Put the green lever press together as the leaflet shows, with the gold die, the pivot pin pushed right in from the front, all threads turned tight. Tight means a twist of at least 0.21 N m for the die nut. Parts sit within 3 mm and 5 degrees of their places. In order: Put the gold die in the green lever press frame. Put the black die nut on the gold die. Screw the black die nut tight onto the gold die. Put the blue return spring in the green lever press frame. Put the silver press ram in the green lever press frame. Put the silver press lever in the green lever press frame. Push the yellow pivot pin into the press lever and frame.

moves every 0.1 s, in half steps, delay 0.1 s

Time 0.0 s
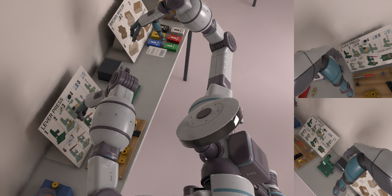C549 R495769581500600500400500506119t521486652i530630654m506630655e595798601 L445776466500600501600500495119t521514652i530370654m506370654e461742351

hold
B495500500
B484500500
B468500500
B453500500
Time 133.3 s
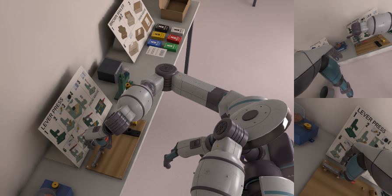C549 R433845469500600501406500534020t522538653i530577654m506580654e517816556 L531776410500600501600500495119t521514652i530370654m506370654e528744301

R499518493i500502500
R499506498
R500500500
Rt500499500
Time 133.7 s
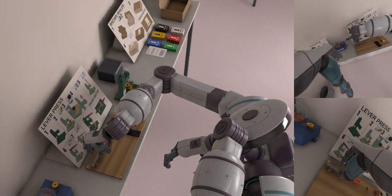C549 R432848468499600501406499534021t521538653i530579654m506579654e517817555 L531776411500600501600500495119t521514652i530370654m506370654e528744301

hold
R503506500
R506520498502500499500
R506530498
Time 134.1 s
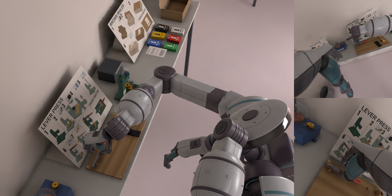C549 R433849468499600501406499534022t521537653i530579654m506579654e517818555 L531776411500600501600500495119t521514652i530370654m506370654e528744301

R503534497
R500526500
R500514500
hold
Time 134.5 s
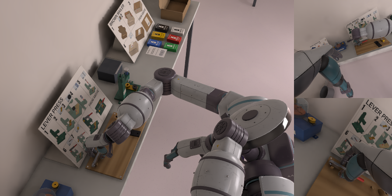C549 R433854467499600501406499534022t521537653i530579654m506579654e517820555 L531776411500600501600500495119t521514652i530370654m506370654e528744301

hold
Rt500501500m500499500
Rt500505500i500496500m500495500
hold
Rt500504500i500496500m500495500
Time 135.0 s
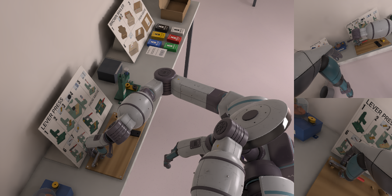C549 R433855467499600501406499534015t521541653i530576654m506575654e517820555 L531776411500600501600500495119t521514652i530370654m506370654e528744301

Rt500504500i500496500m500495500
Rt500504500i500496500m500495500
Rt500504500i500496500m500495500
Rt500499500i500496500m500500499
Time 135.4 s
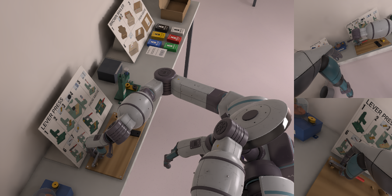C549 R433854467499600501406499534008t522543654i530572654m506571655e517820555 L531776411500600501600500495119t521514652i530370654m506370654e528744301

Ri500495500m500501499
Rt500506498i500498499m500497499
Rt501517495i500494497m500493498
Rt502524492i500488495m501491497
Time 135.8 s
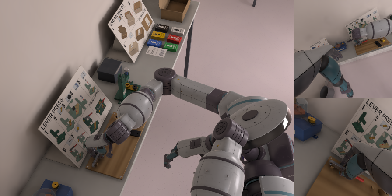C549 R433855467499600501406499534006t521544653i530570654m506570655e517820555 L531776411500600501600500495119t521514652i530370654m506370654e528744301

R500498500t503524491i499486494m501491496
R500480500
R500464500
R502468499t502522492
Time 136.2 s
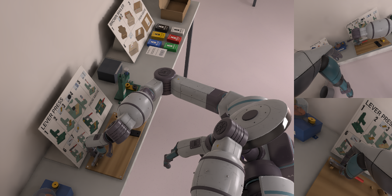C549 R433851468499600501406499534004t522546653i529570654m506570655e517819555 L531776411500600501600500495119t521514652i530370654m506370654e528744301

hold
R500496500
hold
hold
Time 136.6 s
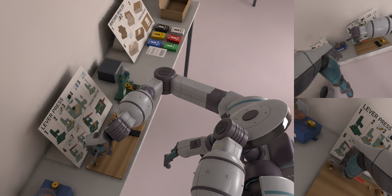C549 R434850467499600501406499534004t522546653i529570654m506570655e517819555 L531776411500600501600500495119t521514652i530370654m506370654e528744301

hold
R507484515e508488512
R519470534e521478530
R533454562501500502500e540472552
R545448583e555476563
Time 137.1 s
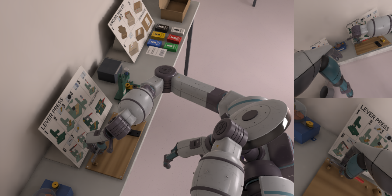C549 R437845474499600502406498534004t522546653i529570654m506570655e521815561 L531776411500600501600500495119t521514652i530370654m506370654e528744301

R550440600503500503500e571470576
R549440605503498503500e580468576
R548440610505498503500e587468575
R546442611505498503500e590468570
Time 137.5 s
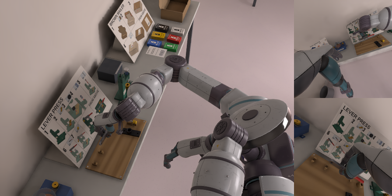C549 R445834492496600503406496534004t522546653i529570654m506570655e537810576 L531776411500600501600500495119t521514652i530370654m506370654e528744301

R545444612504500505500
R543446614504500505500
R539448615504500505500
R536452617504498505500
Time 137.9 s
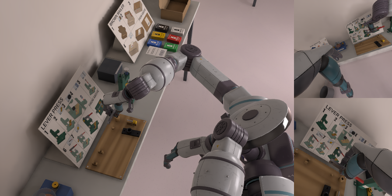C549 R454823515492600506406491533004t522546653i529570654m506570655e556805589 L531776411500600501600500495119t521514652i530370654m506370654e528744301

R534454619504498505500e605474544
R531456621504500505500e605474538
R528460624505500506500e605478533
R524464625505500506500
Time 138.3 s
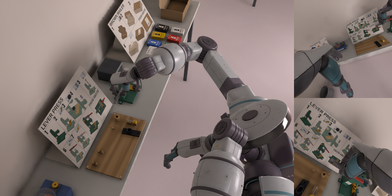C549 R461814539489599509406487532004t522546653i529570654m506570655e578800597 L531776411500600501600500495119t521514652i530370654m506370654e528744301

R521470625505500506500
R514472626504498507500m500490495
R507482618
R501488602503500503500
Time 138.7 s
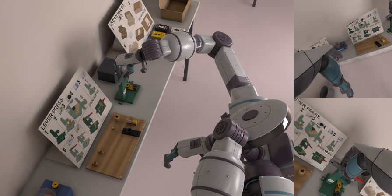C549 R464808565485598511406482530004t522546653i529570654m505570654e595798601 L531776411500600501600500495119t521514652i530370654m506370654e528744301

R499502569
R499512538
R499512514
hold
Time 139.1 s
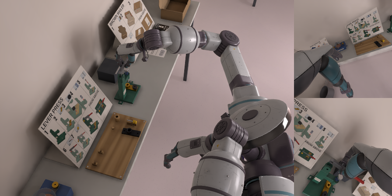C549 R464809578484598512407481530004t522546653i529570654m505569654e600798601 L531776411500600501600500495119t521514652i530370654m506370654e528744301

hold
hold
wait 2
R499498498
hold
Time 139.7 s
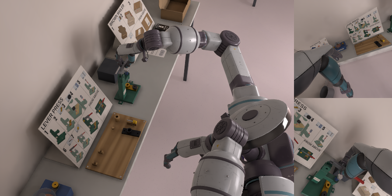C549 R464809578484598512407481530004t522546653i529570654m505569654e600798601 L531776411500600501600500495119t521514652i530370654m506370654e528744301

hold
Rt501521492
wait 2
R501504502498496501500
R503510503497494503500
R503512503
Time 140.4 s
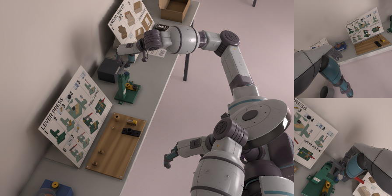C549 R464810578483598512406480529004t522546653i529570654m505569654e601797601 L531776411500600501600500495119t521514652i530370654m506370654e528744301

R503510500
R502506499499500498500
R503504500
R504502499
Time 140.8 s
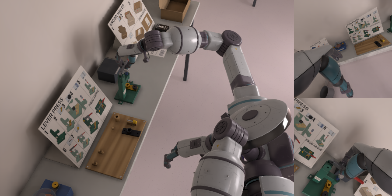C549 R464812578483598510406481528004t521545653i529570654m505569654e602797601 L531776411500600501600500495119t521514652i530370654m506370654e528744301

hold
R503500497
R502502499499500496500
R498502501498500491500
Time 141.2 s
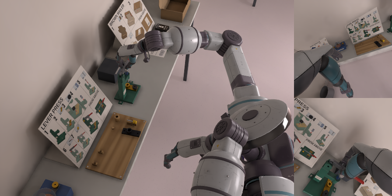C549 R465812578483598510406481528004t522545653i529570654m505569654e603797601 L531776411500600501600500495119t521514652i530370654m506370654e528744301

R494504502497500487500
R493508501495500486500
R493512501495500486500
R494514502497500487500
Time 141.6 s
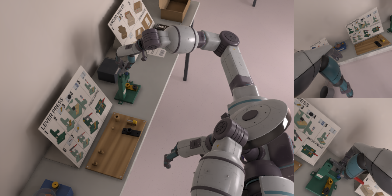C549 R464814578492599507405490529004t522545653i529570654m505569654e597798601 L531776411500600501600500495119t521514652i530370654m506370654e528744301

R496516501498500491500
R497516500499500496500
R500514500
R500508500t500521492i501487495m501490495
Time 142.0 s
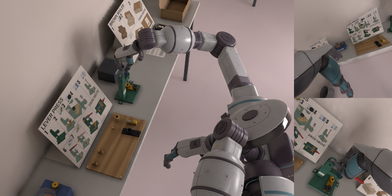C549 R464818578497600505404496529004t521545653i529570654m505569654e595799601 L531776411500600501600500495119t521514652i530370654m506370654e528744301

R499504498
hold
R499500496
hold
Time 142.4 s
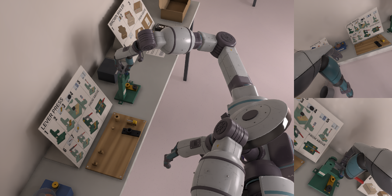C549 R464818578497600505404496529004t521545653i530570654m505569654e595799601 L531776411500600501600500495119t521514652i530370654m506370654e528744301

hold
R500502497t500511497i499493498m501495498
Rt501500500i500499500m500499500
Rt500499500i500501500m500501500
hold
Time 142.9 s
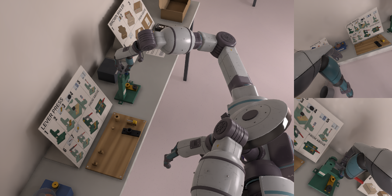C549 R464818578497600505404496529008t521543653i530572655m505571655e595799601 L531776411500600501600500495119t521514652i530370654m506370654e528744301

Rt500500499i500501499m500501499
R499500498t500499500
Rt500495500i500505500m500505500
Rt500494500i500506500m500507500
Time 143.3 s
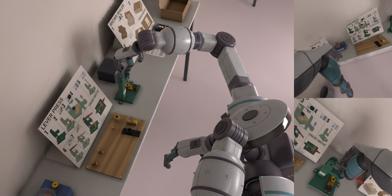C549 R463819577497600505404496529011t521541653i530573654m505572654e595799601 L531776411500600501600500495119t521514652i530370654m506370654e528744301

Rt500497500i500504501m500505500
hold
R500494500
R500480500m501500500
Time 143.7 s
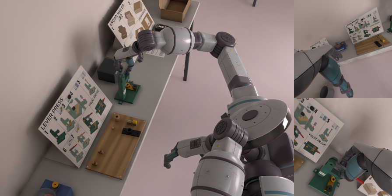C549 R463818577497600505404496529019t521538653i530578655m505577654e595799601 L531776411500600501600500495119t521514652i530370654m506370654e528744301

R500468500
R500460500e486490499
R500468500
hold
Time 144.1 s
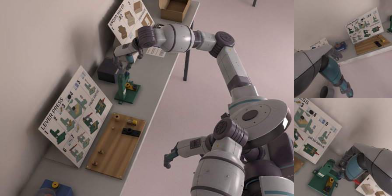C549 R463811577497600505404495529019t521538653i530577655m506577654e593798600 L531776411500600501600500495119t521514652i530370654m506370654e528744301

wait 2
R500500500
hold
Rt500495502i499508502m500496497
Rt500479503i497525503m501483483
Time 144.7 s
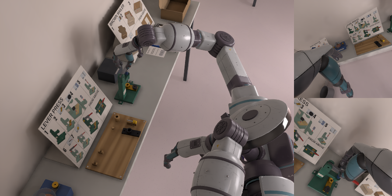C549 R463811577497600505404496529019t521538653i530578655m506577654e592798600 L531776411500600501600500495119t521514652i530370654m506370654e528744301

Rt500463502i495539501m502476461
Rt500458498i493537497m501486453
Rt500469495i494526494m501497463
Ri497512496m501500481
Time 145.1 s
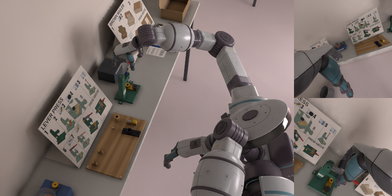C549 R463811577497600505404496529072t521496655i524622655m508554606e592798600 L531776411500600501600500495119t521514652i530370654m506370654e528744301

Rm501499492
hold
Rm500500498
hold
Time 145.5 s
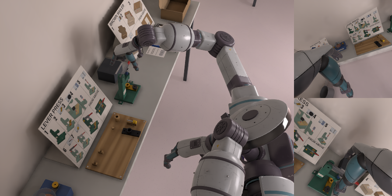C549 R463811577497600505404496529084t521486652i522625654m509554593e592798600 L531776411500600501600500495119t521514652i530370654m506370654e528744301

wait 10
R495504488503492497500t500509502i499496501
R490508474507480496500t500512502i499493501
R486518454513464497500t501514501i500491500
R487524440519454497500t500512500i500493499
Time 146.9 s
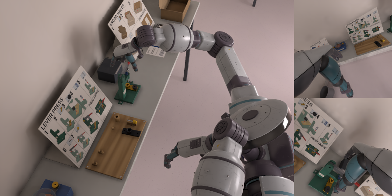C549 R462812574498600508402496520069t521496654i521617656m509554593e590799600 L531776411500600501600500495119t521514652i530370654m506370654e528744301

R494530426521446497500t500510499
R500534418523440499500t500509500i500495499
R509542416521438503500t500510500i500493500
R517546413521440506500t500510500i500490500
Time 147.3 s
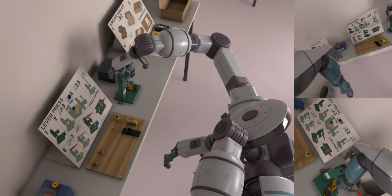C549 R461819559493597523402498480052t521509653i522610655m509554593e588800599 L531776411500600501600500495119t521514652i530370654m506370654e528744301

R526548411521440509500t500510500i500490500
R533550410521440509500t500509500i500489500
R540554409518440511500t500509500i500490500
R546558410516438512500t500509500i501489500
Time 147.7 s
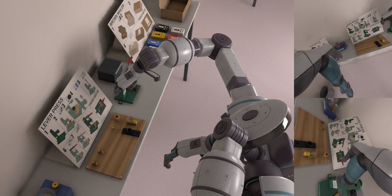C549 R467829539474591532422499438031t521523653i521595655m509554593e592802600 L531776411500600501600500495119t521514652i530370654m506370654e528744301

R554560410516438515500t500509500i501489500
R557560413513440515500t500508500i501494500
R555554426509446516500t500502500i500495500
R548546442506456513500t500503500i500496500
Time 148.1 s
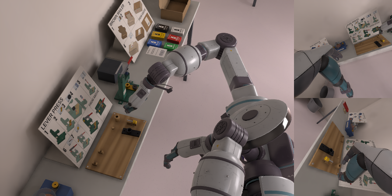C549 R475839524454584528450501413017t521532653i523585655m509554593e600801601 L531776411500600501600500495119t521514652i530370654m506370654e528744301

R532540464502472509500t501504499i501494499m500500499
R515536481500488503500t500501500i500499500m500501500
R505524493t500501500m500500501
R502510499m500500501
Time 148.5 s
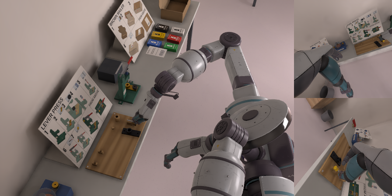C549 R480847516445581521465501406013t522534653i523581655m509555592e604801601 L531776411500600501600500495119t521514652i530370654m506370654e528744301

hold
hold
hold
R495514504498498501500
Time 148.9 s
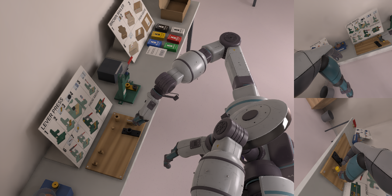C549 R481847516445581521465501406013t522534653i523582655m509554593e604801601 L531776411500600501600500495119t521514652i530370654m506370654e528744301

R491528505497496500500
R493536504
R498532501
R500520500
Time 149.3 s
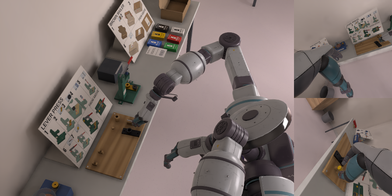C549 R479854517445582519467499406013t522534653i523582655m509554593e604801601 L531776411500600501600500495119t521514652i530370654m506370654e528744301

hold
hold
hold
Rt500501500i500498500
Rt500505500i501494500
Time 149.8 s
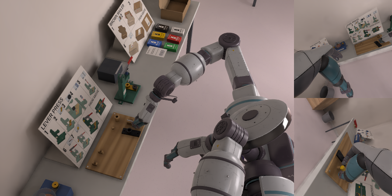C549 R479855517445581519467499406013t522535653i523582655m509554593e604802601 L531776411500600501600500495119t521514652i530370654m506370654e528744301

hold
Rt500504500i501494500
Rt500504500i501494500
Rt500504500i500499500
